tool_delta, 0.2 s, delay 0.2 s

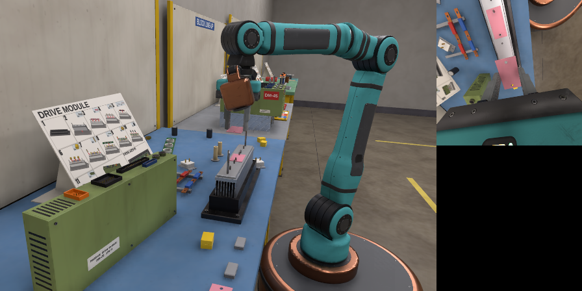R 57 191 844, 0 100 -1, 97 0 -25, 39. Camera 433, 1 28 96, 100 -4 0

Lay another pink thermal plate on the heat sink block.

R527490578500501500490
